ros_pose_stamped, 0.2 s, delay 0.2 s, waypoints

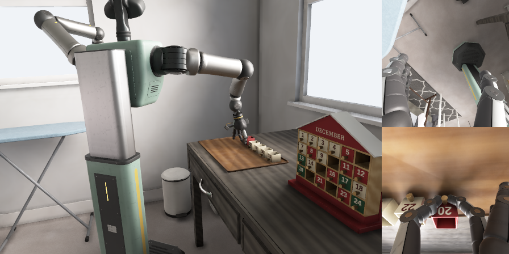R 587 -403 812, 11 -18 -98, 78 62 -2, 6, tips 0 -14 144, 23 95 135, 0 10 146, -23 91 138. L 360 431 1196, 0 0 -100, 0 -100 0, 126, tips 0 76 145, 23 -74 147, 0 -74 147, -23 -74 147. Base. Camera -940 -756 1303, 88 41 -24, 40 -91 -5
right_pose: {position: {x: 0.5875, y: -0.4032, z: 0.8117}, orientation: {x: 0.431, y: 0.896, z: -0.055, w: 0.089}}
right_gripper: {position: 0.0063}
right_thumb: {thumb_x: 0.0000, thumb_y: -0.0143, thumb_z: 0.1444}
right_index: {index_x: 0.0230, index_y: 0.0953, index_z: 0.1354}
right_middle: {middle_x: 0.0000, middle_y: 0.0097, middle_z: 0.1462}
right_ring: {ring_x: -0.0230, ring_y: 0.0915, ring_z: 0.1382}
left_pose: {position: {x: 0.3595, y: 0.4307, z: 1.1965}, orientation: {x: 1.000, y: 0.000, z: -0.001, w: 0.001}}
left_gripper: {position: 0.1261}
left_thumb: {thumb_x: 0.0000, thumb_y: 0.0757, thumb_z: 0.1449}
left_index: {index_x: 0.0230, index_y: -0.0740, index_z: 0.1466}
left_middle: {middle_x: 0.0000, middle_y: -0.0740, middle_z: 0.1466}
left_ring: {ring_x: -0.0230, ring_y: -0.0740, ring_z: 0.1466}
base: {forward: 0.0000, left: 0.0000, turn_left: 0.000}

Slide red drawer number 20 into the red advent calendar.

right_pose: {position: {x: 0.5876, y: -0.4019, z: 0.8138}, orientation: {x: 0.435, y: 0.894, z: -0.052, w: 0.092}}
right_gripper: {position: 0.0000}
right_thumb: {thumb_x: 0.0000, thumb_y: -0.0051, thumb_z: 0.1405}
right_index: {index_x: 0.0230, index_y: 0.0863, index_z: 0.1420}
right_middle: {middle_x: 0.0000, middle_y: -0.0046, middle_z: 0.1391}
right_ring: {ring_x: -0.0230, ring_y: 0.0853, ring_z: 0.1416}
left_pose: {position: {x: 0.3599, y: 0.4314, z: 1.1961}, orientation: {x: 1.000, y: 0.000, z: -0.001, w: 0.001}}
base: {forward: 0.0004, left: -0.0005, turn_left: 0.000}
